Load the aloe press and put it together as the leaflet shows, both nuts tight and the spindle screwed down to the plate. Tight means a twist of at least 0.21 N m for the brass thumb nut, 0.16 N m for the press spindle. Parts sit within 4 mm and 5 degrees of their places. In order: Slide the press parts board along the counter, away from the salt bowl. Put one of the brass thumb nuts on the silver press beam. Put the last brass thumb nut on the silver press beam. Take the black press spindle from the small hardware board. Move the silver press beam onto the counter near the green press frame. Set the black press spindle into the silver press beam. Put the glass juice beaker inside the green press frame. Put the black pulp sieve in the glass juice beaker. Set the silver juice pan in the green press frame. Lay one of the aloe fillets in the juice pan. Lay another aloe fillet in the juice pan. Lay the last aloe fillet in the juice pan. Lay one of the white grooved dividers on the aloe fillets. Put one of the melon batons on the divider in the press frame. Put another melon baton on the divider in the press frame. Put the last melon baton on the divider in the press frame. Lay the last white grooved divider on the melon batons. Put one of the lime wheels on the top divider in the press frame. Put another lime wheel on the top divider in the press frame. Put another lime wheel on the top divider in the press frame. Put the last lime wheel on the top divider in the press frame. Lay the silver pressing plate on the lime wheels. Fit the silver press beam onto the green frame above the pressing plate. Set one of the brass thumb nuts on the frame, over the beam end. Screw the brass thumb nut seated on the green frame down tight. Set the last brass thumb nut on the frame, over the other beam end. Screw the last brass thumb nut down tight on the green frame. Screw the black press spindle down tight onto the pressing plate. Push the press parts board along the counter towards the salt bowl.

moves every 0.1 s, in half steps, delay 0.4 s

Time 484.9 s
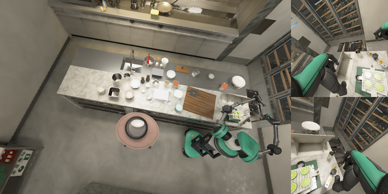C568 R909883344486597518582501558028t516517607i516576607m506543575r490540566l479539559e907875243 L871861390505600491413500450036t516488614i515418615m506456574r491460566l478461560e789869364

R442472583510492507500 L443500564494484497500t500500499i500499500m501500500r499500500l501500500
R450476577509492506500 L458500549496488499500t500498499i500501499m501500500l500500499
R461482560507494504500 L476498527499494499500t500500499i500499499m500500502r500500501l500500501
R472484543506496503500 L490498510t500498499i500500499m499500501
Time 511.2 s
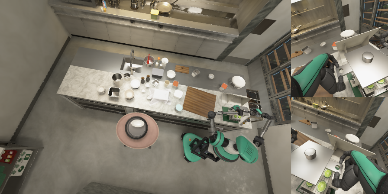C568 R897901365463593506515500599016t521525607i521567609m506545563r490543556l478542551e895903268 L844900372536593494485500401016t516475607i517433608m506455563r490457556l478458551e745891348

hold
hold
hold
R504510501 L510510498
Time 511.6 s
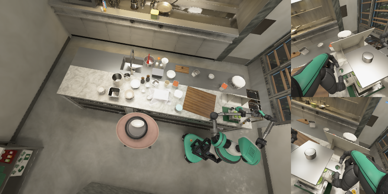C568 R904902358463593507517500598016t521525607i521567609m506545563r490543556l478542551e900903263 L852900367536593493483500401016t516475607i517433608m506455563r490457556l478458551e751891346

R508526506 L512526502
R505544507 L509546502
R500556503 L504558501
R497562500 L501562498
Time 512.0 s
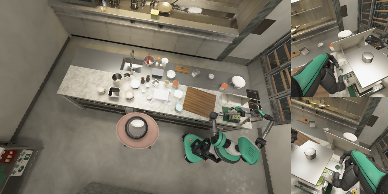C568 R903901359463593506517500598016t521525607i521567609m506545563r490543556l478542551e899903263 L851900368537593493483499401016t516475607i517433608m506455563r490457556l478458551e751891346

R497562497 L500560497
R497550497 L501552496
R497538497 L501538496
R496520499 L500520497
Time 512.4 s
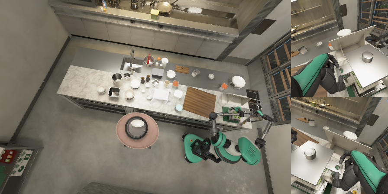C568 R905909360463593506517500599016t521525607i521567609m506545563r490543556l478542551e899906262 L852908369536593493483499401016t516475607i517433608m506455563r490457556l478458551e751895346

hold
hold
hold
hold
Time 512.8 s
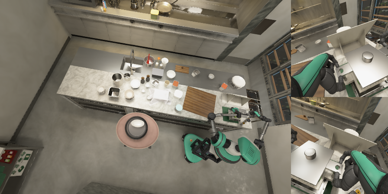C568 R905920360463593506517500598016t521525607i521567609m506545563r490543556l478542551e899912260 L852919369536593493483499401016t516475607i517433608m506455563r490457556l478458551e749900345

R498508499 L501508498
R500518500 L500520500
R500526500 L500528500e493506499
R498524499 L500526500t503480491
R498524499 L500524497
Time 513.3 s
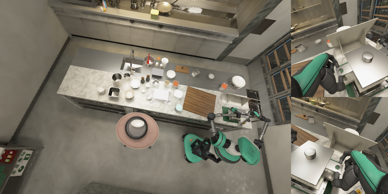C568 R905921360463593506517500598016t521525607i521567609m506545563r490543556l478542551e899913259 L852920369536593493483500401016t516475607i517433608m506455563r490457556l478458551e748901345

R498520499 L500522497
R498512499 L500512497
hold
hold
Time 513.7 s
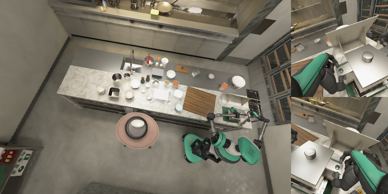C568 R905926360463593506517500598016t521525607i521567609m506545563r490543556l478542551e898915258 L852925369537593493483500401016t517475607i517433608m506455563r490457556l478458551e748902345

hold
hold
R497498497 L498498499
R497502497 L498502499
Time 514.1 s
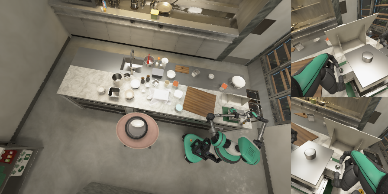C568 R905929360463593506517500598016t521525607i521567609m506545563r490543556l478542551e898916258 L852928369536593493483500401016t517475607i517433608m506455563r490457556l478458551e747904345

R497506497 L500506497
R498508499 L500508497
R498506499 L500506497
hold
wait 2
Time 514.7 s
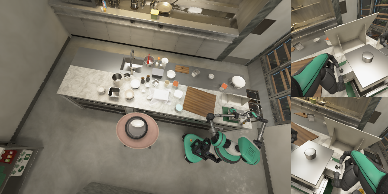C568 R905930360463593506517500598016t521525607i521567609m506545563r490543556l478542551e898917257 L852929369536593493483500401016t517475607i517433608m506455563r490457556l478458551e747904345

R498512499 L498512499
R498528499 L498528499
R498536499 L498536499
R498532499 L500532500
R497526500 L500526500
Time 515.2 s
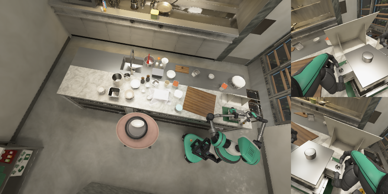C568 R905931360463593506517500598016t521525607i521567609m506545563r490543556l478542551e898917257 L852930369536593493483500402016t517475607i517433608m506455563r490457556l478458551e747905345

R497522500t503515495i499483491 L500522497t503485494i503516492
R498510499t501505498i499494498 L500510497t501495498i501506498
Rt500499500i501500500 Lt500501500i500499500
Rt500498500i501501500 Lt499502500
